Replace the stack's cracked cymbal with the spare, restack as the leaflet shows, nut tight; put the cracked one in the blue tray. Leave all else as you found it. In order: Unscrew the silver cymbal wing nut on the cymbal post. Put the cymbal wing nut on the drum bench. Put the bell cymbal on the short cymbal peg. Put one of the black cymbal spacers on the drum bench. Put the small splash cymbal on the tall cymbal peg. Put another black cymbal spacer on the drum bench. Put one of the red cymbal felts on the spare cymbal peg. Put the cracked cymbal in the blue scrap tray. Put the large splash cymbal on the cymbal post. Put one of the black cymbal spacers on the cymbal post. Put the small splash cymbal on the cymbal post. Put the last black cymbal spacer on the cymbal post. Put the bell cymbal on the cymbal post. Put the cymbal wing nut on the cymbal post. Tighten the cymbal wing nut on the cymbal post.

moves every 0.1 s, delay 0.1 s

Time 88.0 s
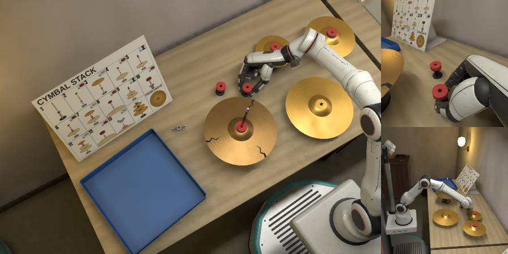C569 R553827413469578445414501550008t522545677i523584679m509564589r486561580l469560572e631735344

Rt500485500i499514500m500499510r500499507l501497508
Rt500487499i500508499m500500507r500499504l500499505
Rr500500503l500500504
Rt500501500m500500503l501500502
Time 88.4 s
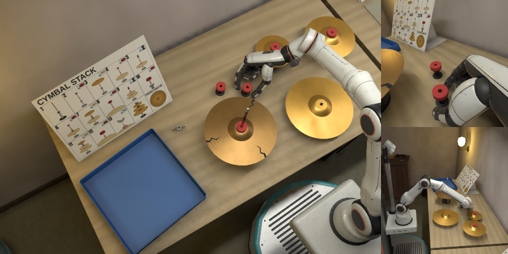C569 R553827413469578445414501550030t521530677i522599678m509562599r486559588l469556580e631735344

R502495502t500505500m500500503r500500503l501500502
R505488507m499500503r500500503l501500502
R508481512t500503500m499500503l500500502
R510474516r500499502
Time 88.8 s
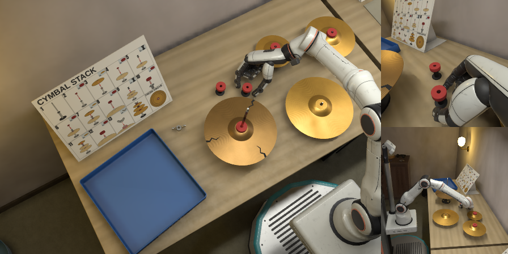C569 R554824414469578445414501550029t521531676i522600678m509562602r486558591l469556582e631735345

R510474516m500500502l501499501
R507480512r500499501l501499501
R504489507
hold
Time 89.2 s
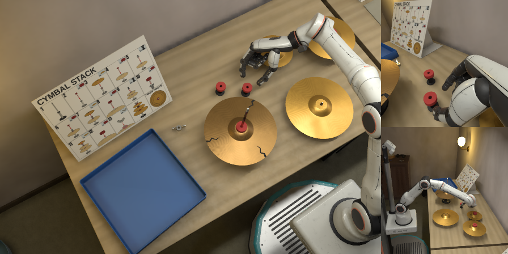C569 R557815421469578445414501550027t522533676i522601678m509562605r486557593l470556584e633736346

hold
hold
hold
R498491490501501500500t500497500i500502500
